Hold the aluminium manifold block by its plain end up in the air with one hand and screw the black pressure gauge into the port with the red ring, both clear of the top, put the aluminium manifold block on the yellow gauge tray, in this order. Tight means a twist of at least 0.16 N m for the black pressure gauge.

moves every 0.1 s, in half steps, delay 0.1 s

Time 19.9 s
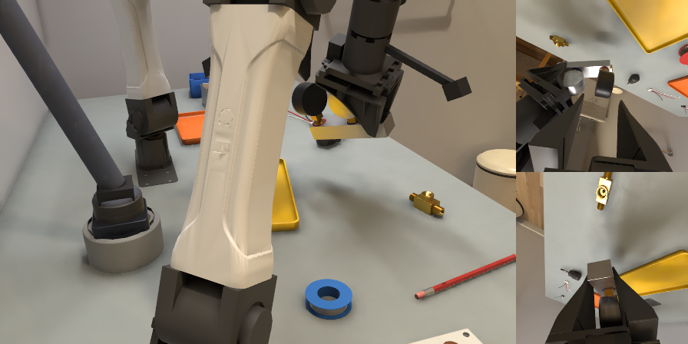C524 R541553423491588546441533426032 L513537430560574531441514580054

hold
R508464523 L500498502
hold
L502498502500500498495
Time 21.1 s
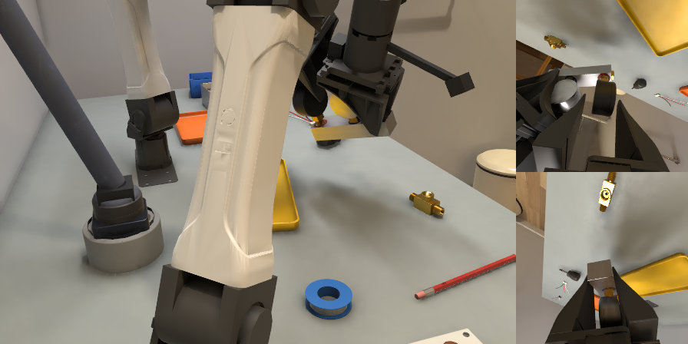C524 R541553423491589545443532425032 L519546434561574529443515580049

L504512500500500500460
L502502498500504500460
L502498496504518502473
R506464526516498497500 L500498498510536503500
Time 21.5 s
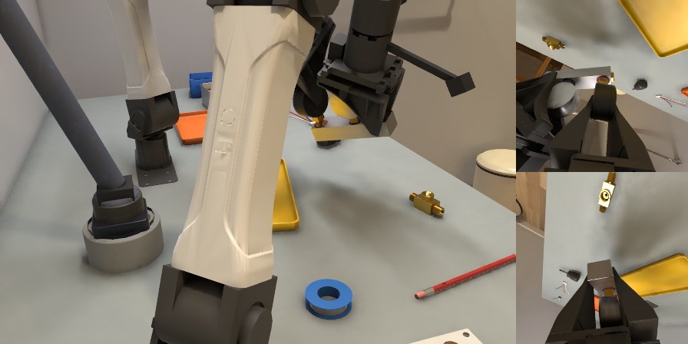C524 R541553422491589545443532425032 L520547434561573529444515581027

L498496496523568506500
L498496496533596507500
L496496496539612509500
L496496496541614510500
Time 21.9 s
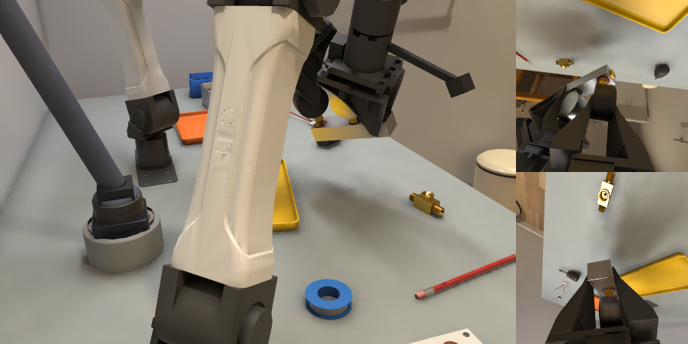C524 R541553422491589545442532425032 L520547433567573515479500598026

L495496494541614512500
L498498496541614512500
L498498498541616512500
L496496500539612513500
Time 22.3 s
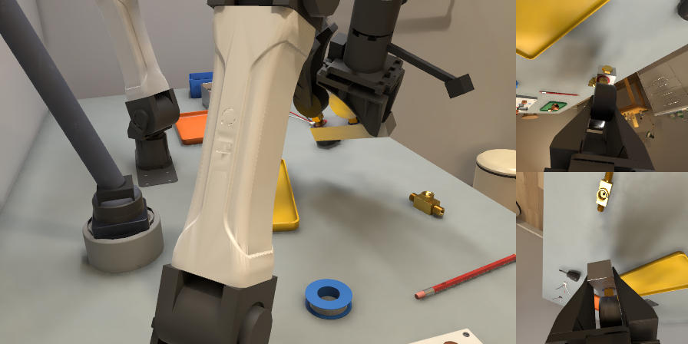C524 R541553422490589545441531425032 L519547433559579483561470573026

L496496500541612512500
L496496500541612512500
L498498502539610513500
L502500504539606513500
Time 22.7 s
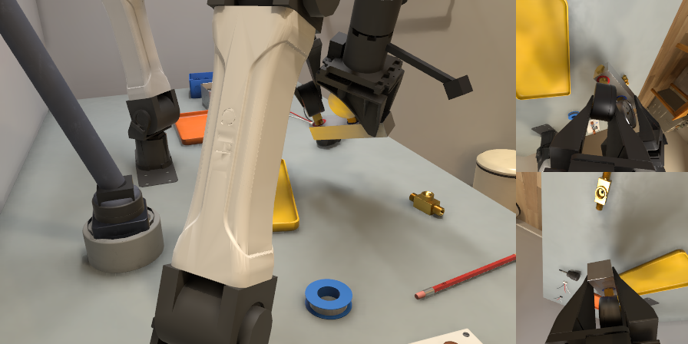C524 R540553422489589545440531426032 L518547432533590471594466499026

L504500504531582509500
L503500506523556506523
L502500504512528503500
hold
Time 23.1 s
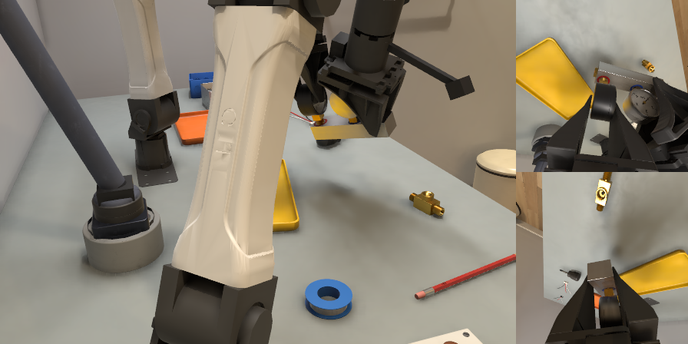C524 R541553422490589545441531426032 L518548433514596478580475445042

hold
hold
hold
L498480498502494498500
L491464493499486494500
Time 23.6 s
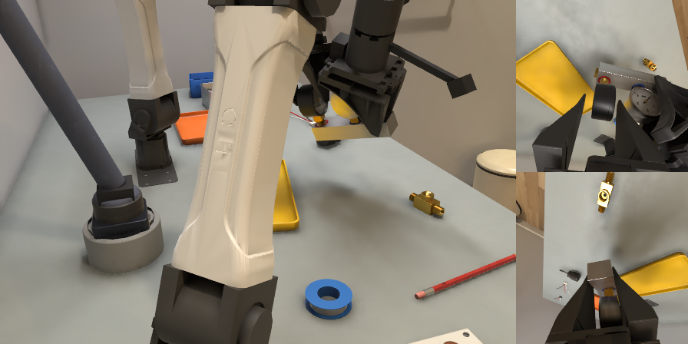C524 R541553422490589545442532425032 L518548433514597478579476444049

L489460491489464491500
L485466491477440490500
L492474495467416485500
L496488496461400485500
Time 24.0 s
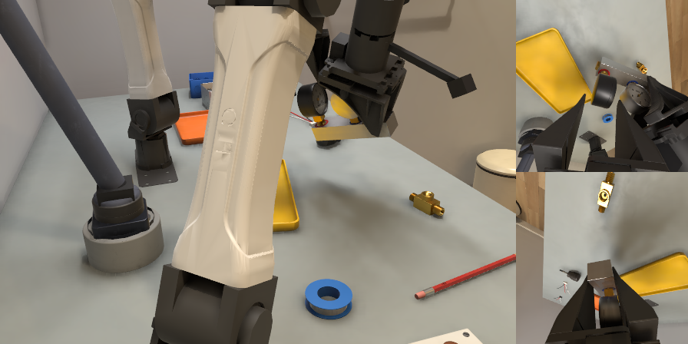C524 R541553422490589545442532425032 L517543431520595477587472459049

L500498498457392486500
L502500500455390486500
L502498500454392484500
L502498500456392484500
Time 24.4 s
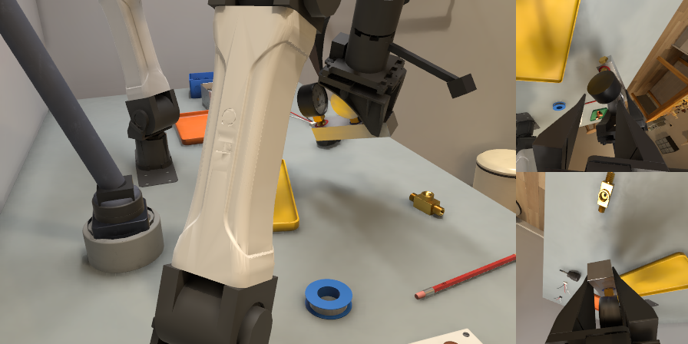C524 R541553422490589545442532425032 L516541431549584476584463540049

L500502502457390486500
L500508504459390488500
L502502502459390486500
L506494497456390484500
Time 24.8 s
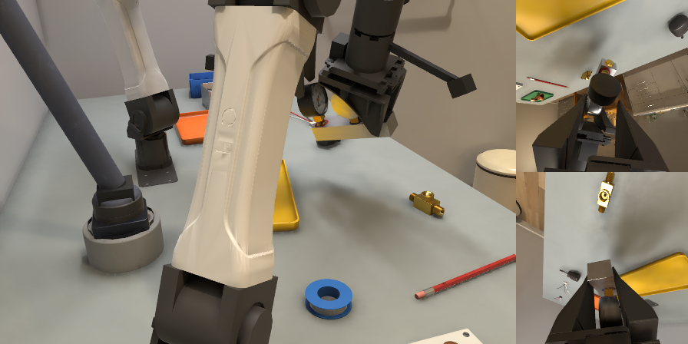C524 R541553422490589545442532425032 L516541431567575497528479594049

L506492497456392484500
L506494501456394484500
L511512507463404485500
L515530511469418489500
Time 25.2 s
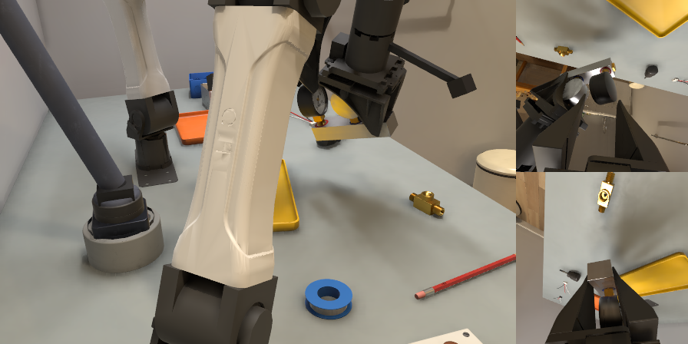C524 R541553422490589545442532425032 L517541431565572526455509589049

L513542509479442494500
L511538507488466497500
L505528508496484500500
hold
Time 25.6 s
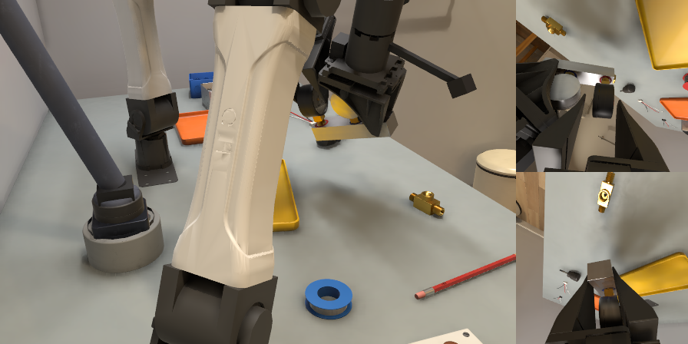C524 R541553422490589545442532425032 L519546432555574539424525560049

hold
hold
L503504508496498502460
L503498512494502503460
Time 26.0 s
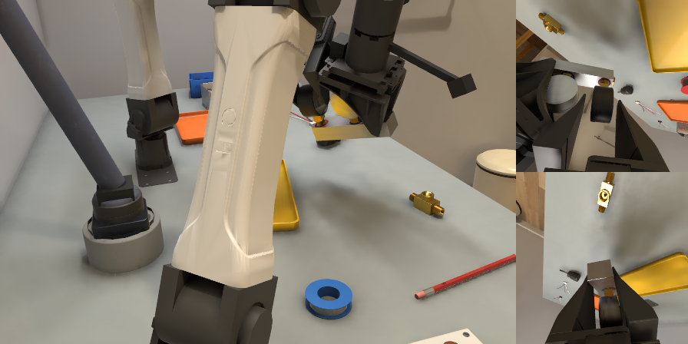C524 R541553422490589545442532425032 L520548433555574539423526559049

L501496508498518502460
L496492502510538503473
L496490500523566506500
L498490500535590507500
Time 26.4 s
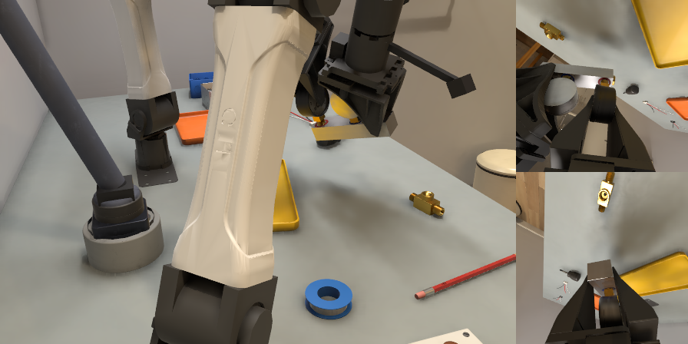C524 R541553422490589545442532425032 L520548434557575534430523567026

L498490498541606508500
L498492498543610508500
L498492496543612508500
L500494496543612508500
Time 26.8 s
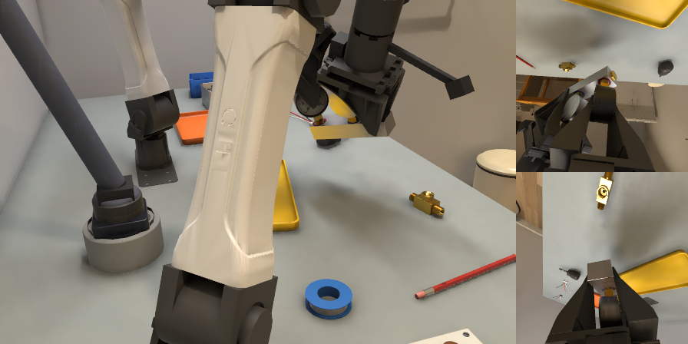C524 R541553423489588546441531425032 L519547433568573508495493600026

R512464523 L500494496543612508500
L504494496543612510500
L504494496543610510500
L502492496543612510500
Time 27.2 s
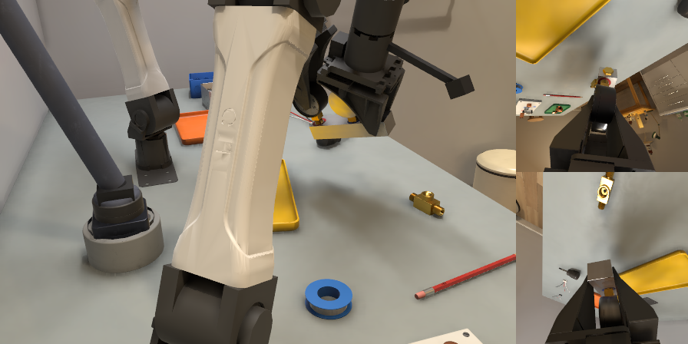C524 R540553423489588546442532425032 L519548433557580482565469569026

L504494496543610510500
L504494498543608510500
L506496497541610510500
L506496497539604511500
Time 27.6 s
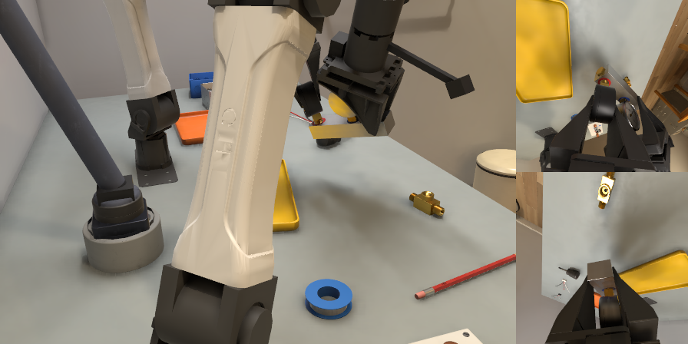C524 R540553423488588546443532425032 L518548433531591474594467496026

L508496495533586507500
L508498495522558504523
L510498495512530501500
hold
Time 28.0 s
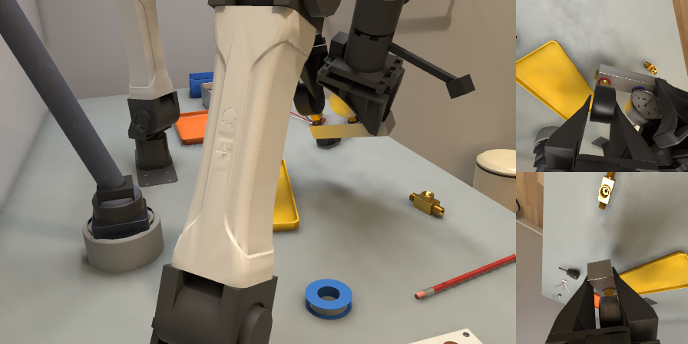C524 R541553423489588546443532425032 L518548433514597481580478444044

L504498498502504498500
hold
hold
L496480496500492496500
L489462493495480494500
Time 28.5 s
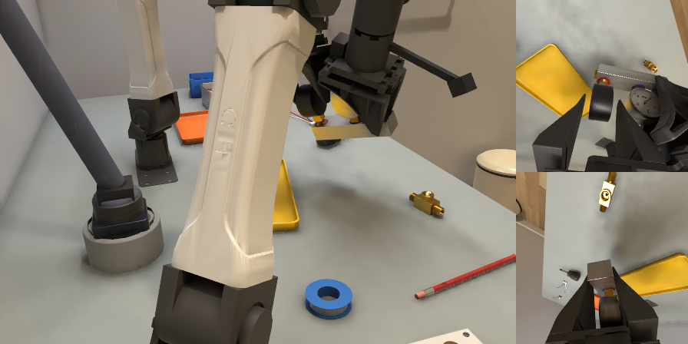C524 R541553423490589545443532425032 L518548432514597482579478442049

L487456493485460491500
L488462495475438488500
L494472497467416485500
L498486498460400483500
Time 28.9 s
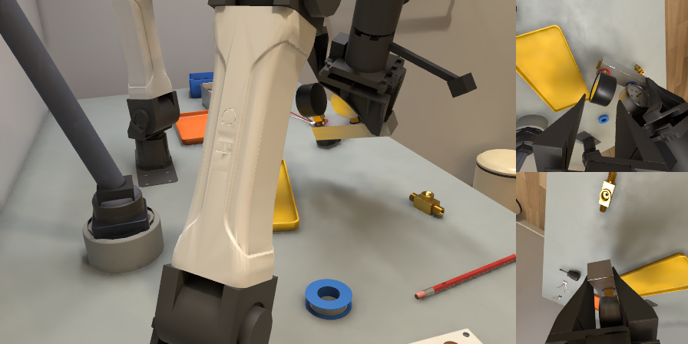C524 R541553423490589545443532425032 L516541431525594477591469473049

L500496502456392484500
L502500502454390484500
L502498502452388482500
L504498502452388482500
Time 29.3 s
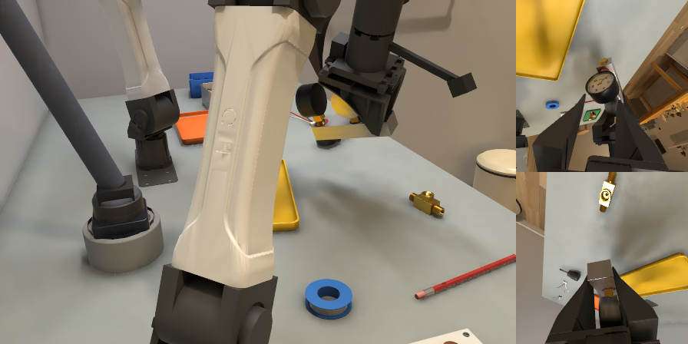C524 R541553423490589545443532425032 L516540431551583479579464549049

L504502504456390484500
L504506504457388486500
L504502504457388486500
L506498501457392486500
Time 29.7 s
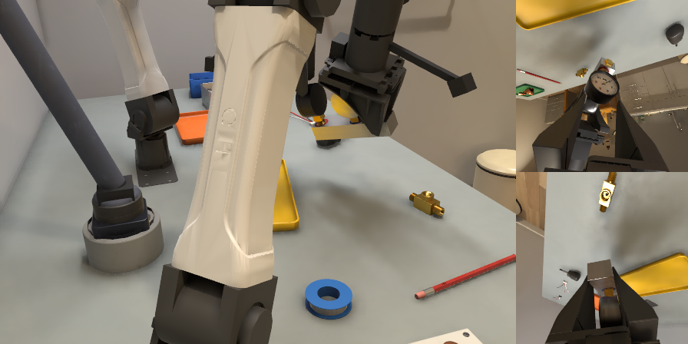C524 R541553423490589545443532425032 L517540432568574501517483597049

L504496502457392488500
L504496504459394486500
L509514509465402487500
L513536513471418490500
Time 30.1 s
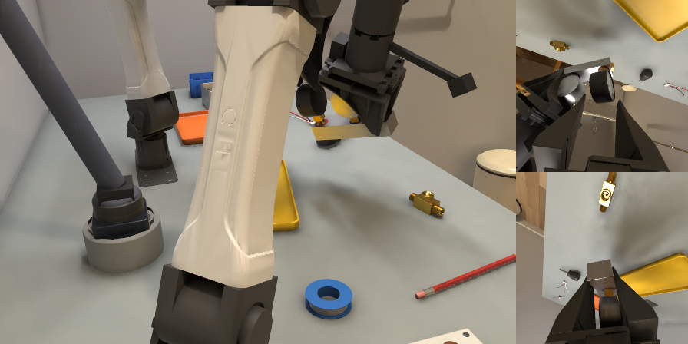C524 R541553423490589545443532425032 L518541433562573529447512584049

L515542509480444496500
L515534507486466497460
L508518505494484499460
L502506500498496500460
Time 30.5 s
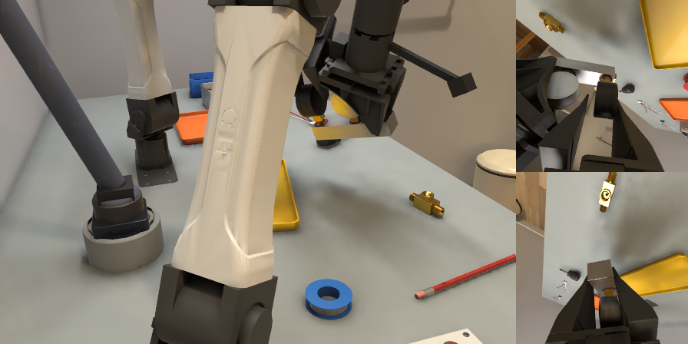C524 R541553422491589545443532425032 L520547434554575538423525559030

L499500494504514500500
L500500496512534503500
L498498496525566506500
L498498498535592509500
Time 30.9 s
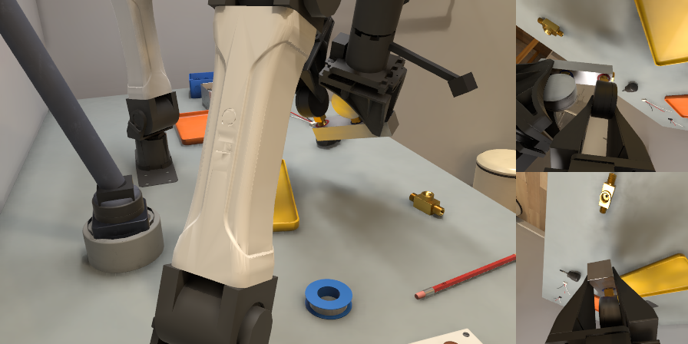C524 R542553422491589545443532425032 L520547434556574536429522566027

L496498496541608512500
L493500495543612512500
L493500495545612512500
L494502497545612514500
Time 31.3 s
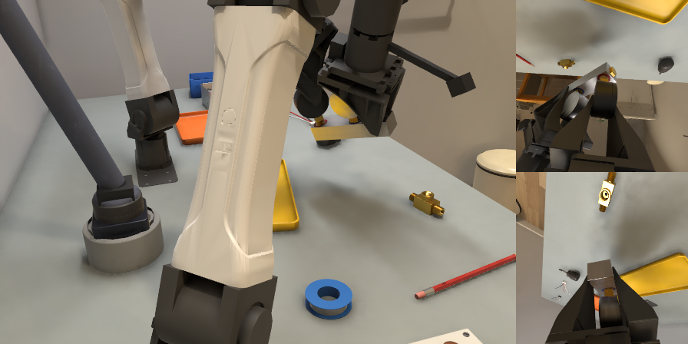C524 R541553423490589545443532425032 L520546433568572513485496599026

L494504497546612516500
L496504496546612516500
L496504498546610516500
L496502502548610516500
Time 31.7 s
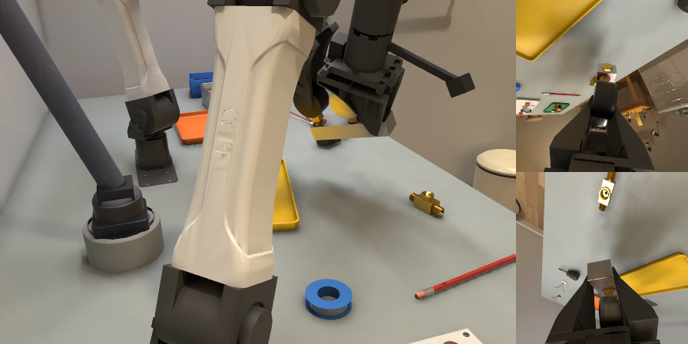C524 R541553423490589545443532424032 L520547432559579483564468570027

L496502502548608516500
L498502504548608516500
L500502504548608516500
L502502504543604514500
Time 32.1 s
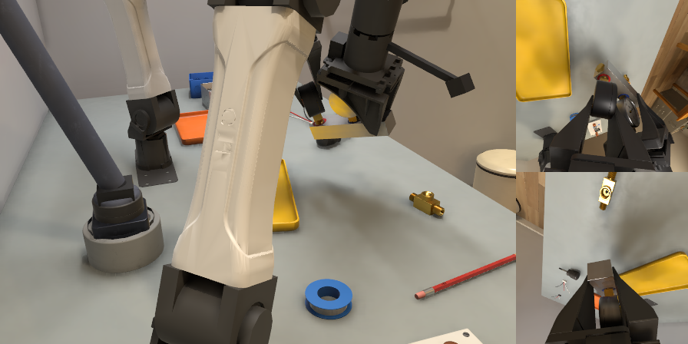C524 R541553423490588546443532425032 L518547431536590474593464506027

L502500504535582511500
L504498504527556508523
L506498501516528503500
L506500501
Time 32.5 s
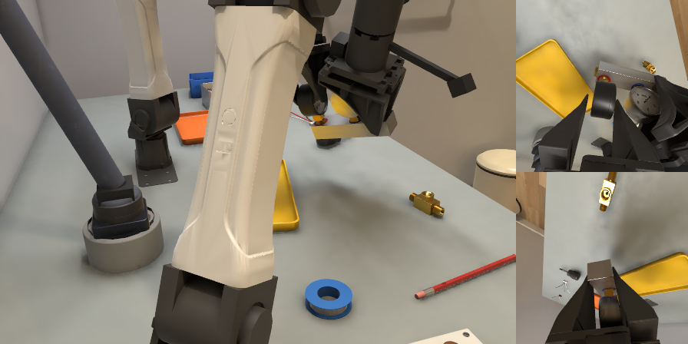C524 R541553423490588546443532425032 L518547432515597483580478444049

hold
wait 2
L496482496496494498500
L490466495490482495500
L486458495481460492500
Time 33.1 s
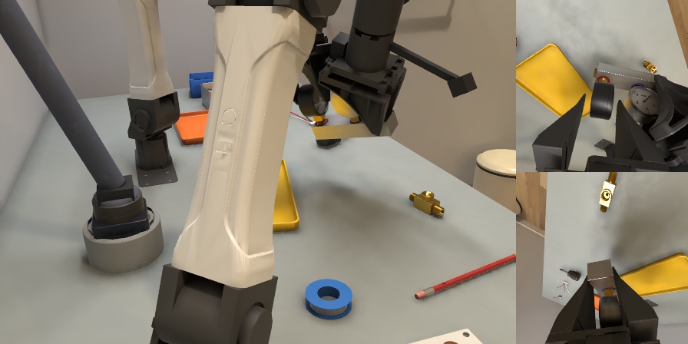C524 R541553423490589545443532425032 L518547432515597483579478443050

L486462497475438488500
L494472497464416483500
L498488498458400482500
L500498500454392484500
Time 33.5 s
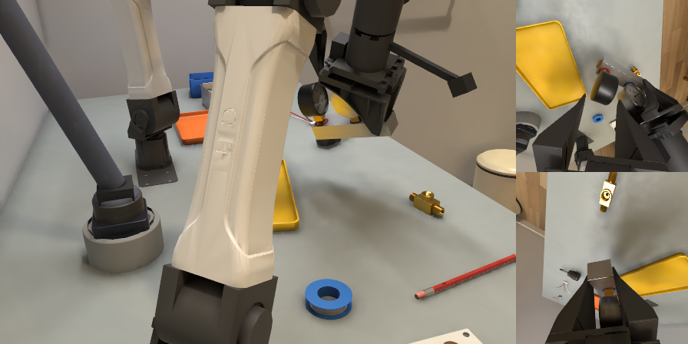C524 R541553423490589545443532425032 L516541431525594477591469473050

L504500500455392486500
L504498500452390484500
L504498502454390484500
L502502504456390484500
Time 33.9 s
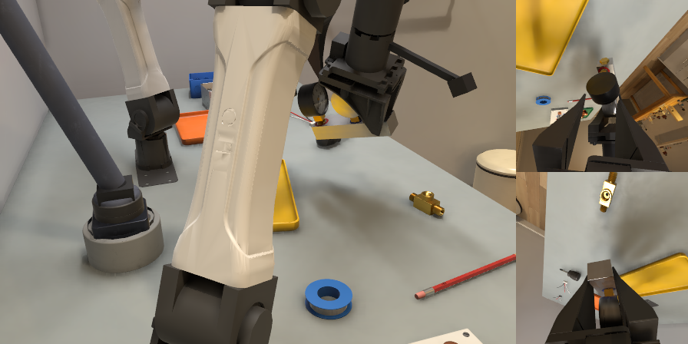C524 R541553423490589545443532425032 L517540431554582481573465558050

L504506504457388486500
L504500504457392486500
L504496504456390484500
L504494502457390486500
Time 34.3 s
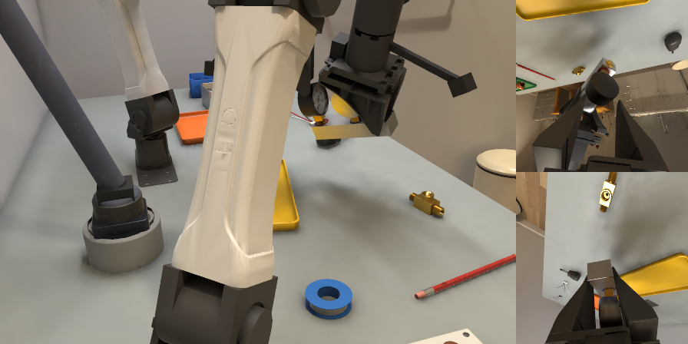C524 R541553423490589545443532425032 L517541432568573505508486599050

L504498504459394486500
L509514509463404487500
L513532513469416491500
L515540507480444496500
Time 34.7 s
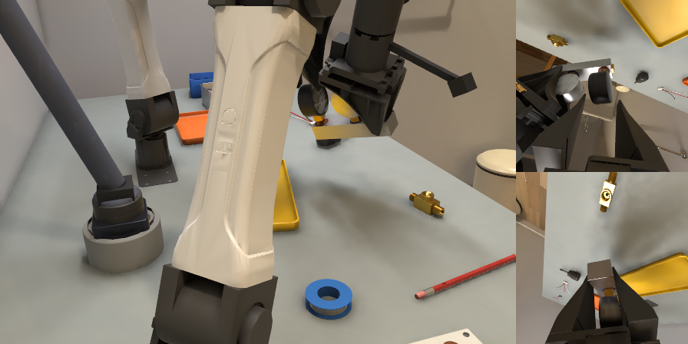C524 R541553423490589545443532425032 L518542434561573531441516579050

L516534505488466497460
L510516503494484497460
L504504502498498498460
L500500500506516501490
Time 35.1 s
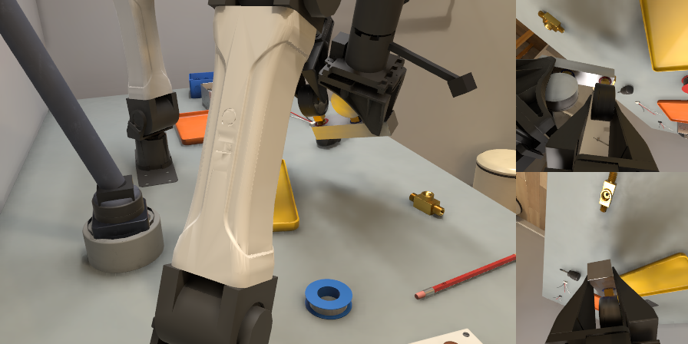C524 R541553423491589545443532425032 L520547434553575539422525558027

L498498498512536503490
L498498500525566506490
L498498500537590509500
L498498498543604510500
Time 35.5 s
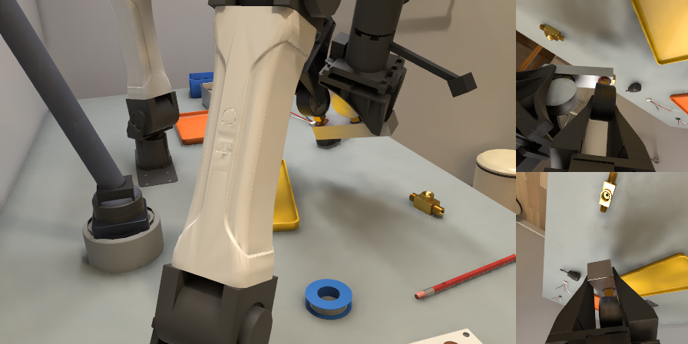C524 R541553423491589545443532425032 L520547434560573532437518576026

L496498498545610512500
L496500498545610512500
L496500500545612512500
L496500498547612512500
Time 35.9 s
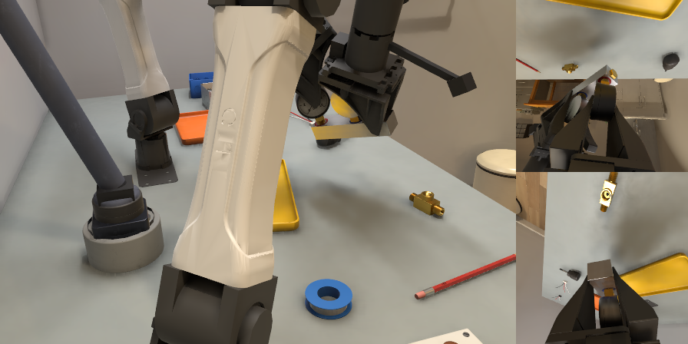C524 R541553423490588546443533425032 L520547433568573506503490599026

L498500498547612514500
L498500500547610514500
L498498500547612514500
L500498500547610514500
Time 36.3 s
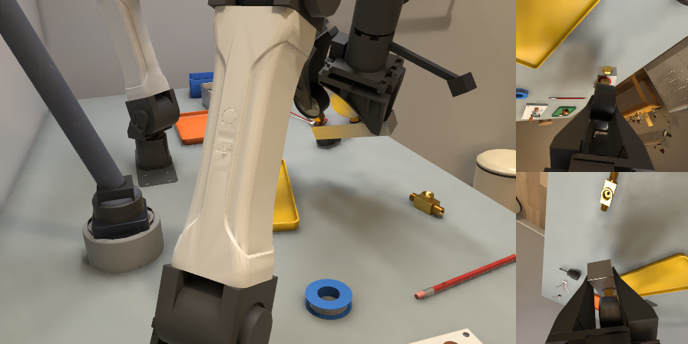C524 R541552423490588546443533424032 L519548432556581481570466563026

L502498500547610514500
L502498502545608514500
L504498500543606514500
L506498499535584511500
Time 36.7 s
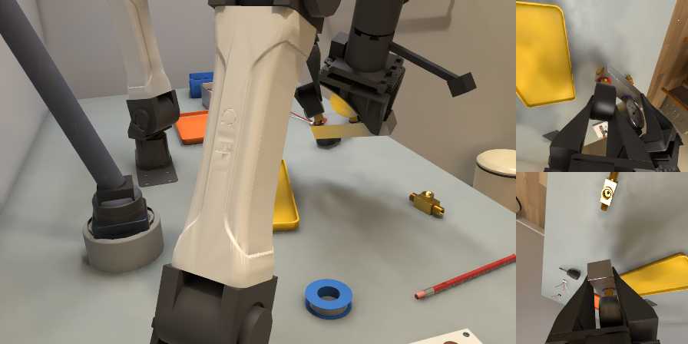C524 R541552423490588546444533424032 L518548432529593476593467487026

L508498499525558506523
L508500499514530501500
hold
hold
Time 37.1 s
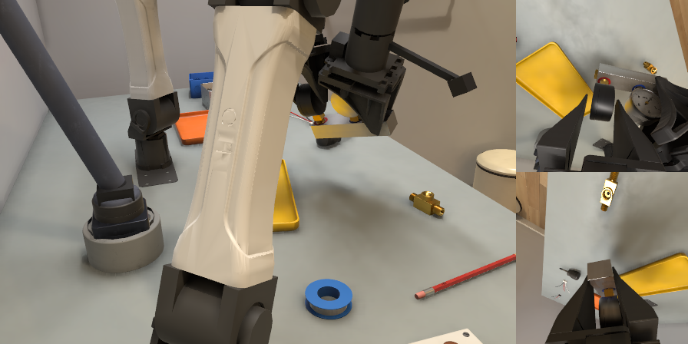C524 R541552423490588546443533424032 L518548432515597483579478443049

hold
hold
L500478496500492498500
L493460495496480496500
L489456493485460493500
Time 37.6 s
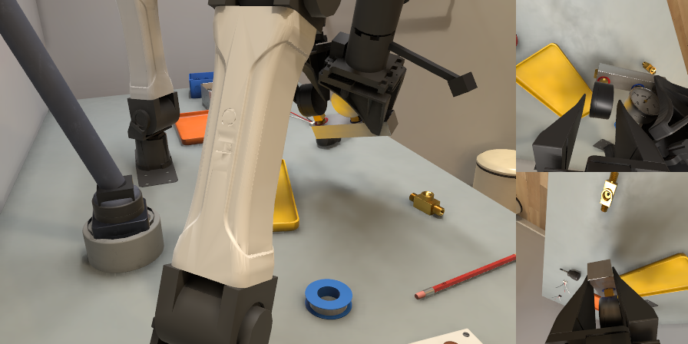C524 R541552423490588546443533425032 L518546432516597483581478445049

L486468495475438490500
L492476497467416485500
L496486498460400481500
L500496500456392480500
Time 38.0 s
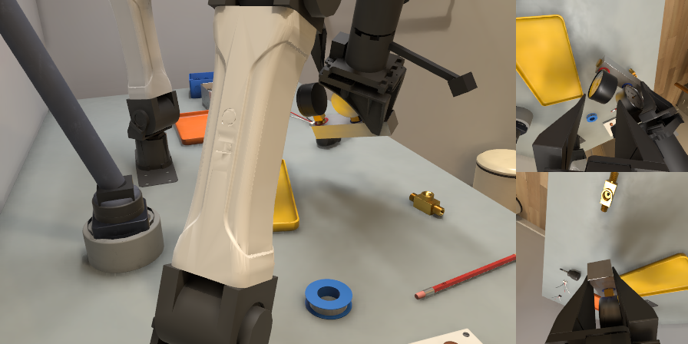C524 R541552423490588546443533425032 L516540431531592477594466491049

L502500502454390480500
L502498502454390482500
L504498502456390482500
L502504502458392484500
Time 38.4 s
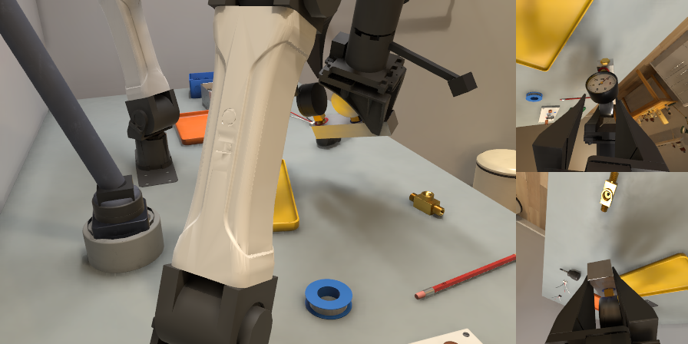C524 R541552423490588546443533425032 L517540431557581485567466566049

L502508504459390486500
L504500504458390484500
L506494501456388482500
L506492499456390482500
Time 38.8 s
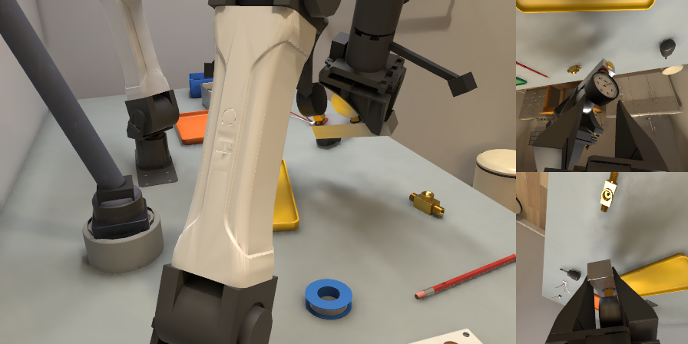C524 R541552423490588546443533425032 L517541432567573510498488599049

L506496503458392484500
L509516509465404487500
L513536513473418490500
L513544509479442494500
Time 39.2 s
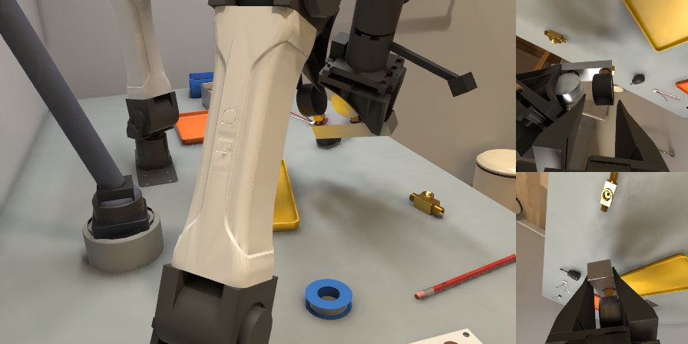C524 R541552423490588546443533425032 L518541433560573533440514579049

L515536507488464495460
L508516503494484497460
L502502502498498500460
L504498496504516500473
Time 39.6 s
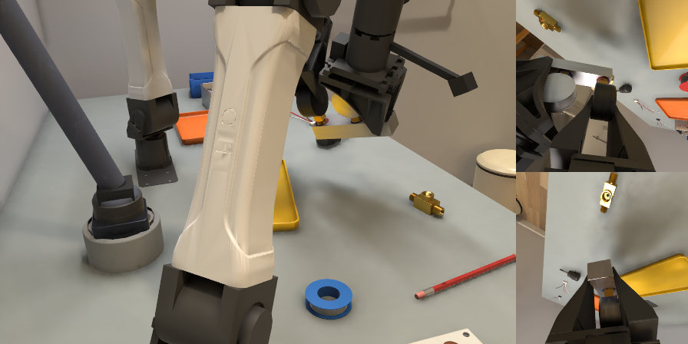C524 R542553423491589545443533424032 L520547434552575541422523558027

L500498496512536501500
L500498498523566506500
L500498500533590511500
L500498496541606512500
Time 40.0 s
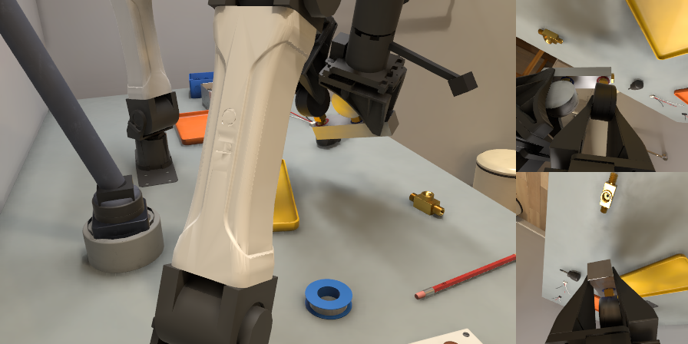C524 R542553423491589545443532425032 L520547434561573532442513581026

L498500496543610512500
L498500496543610514500
L496500496544610516500
L497502494548616518500
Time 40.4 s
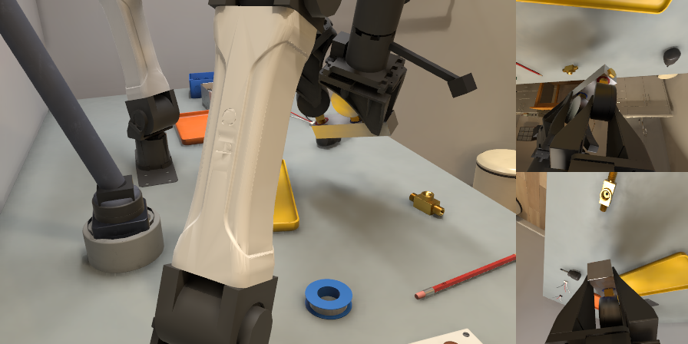C524 R541552423490588546442532425032 L521547433568573505508486599026

L497506494550620518500
L497504494548616518500
L498504496548614518500
L498502498546610518500
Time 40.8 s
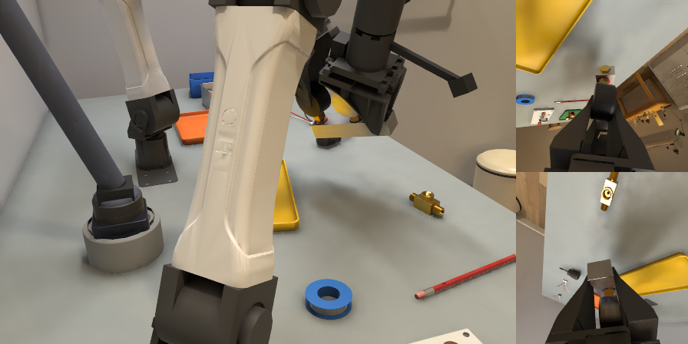C524 R541552423490588546443533424032 L520547432556581483570466563026

L496506496552620518500
L493506495552624520500
L496504496546614518500
L496502498537588515500
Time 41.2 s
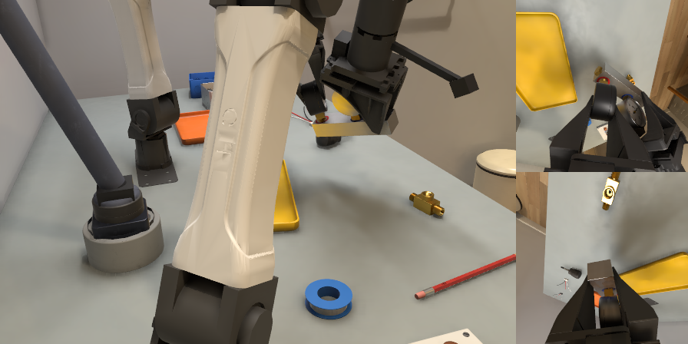C524 R542552423489588547443533425032 L519547432526594478593469479027

L498500496527560510523
L500500496514532505500
hold
L502500498504504502500
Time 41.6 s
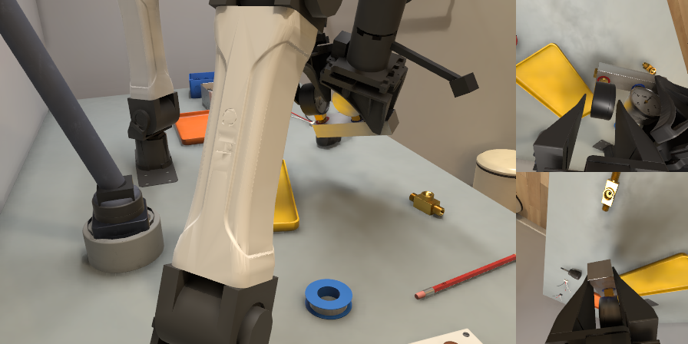C524 R542552423490588546443533425032 L519547432514598484580479443050

hold
hold
L502500498
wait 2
L498482496498496496500
L496466496493486493500
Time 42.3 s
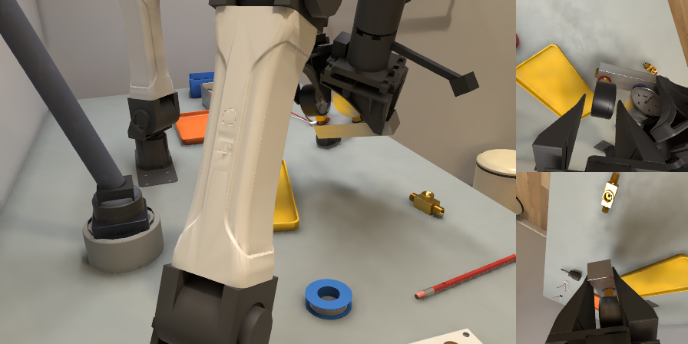C524 R542552423491588546443533425032 L519547432514598485580480443049

L492460497483462487500
L490462497475438486500
L494474497464416483500
L498488498458400482500
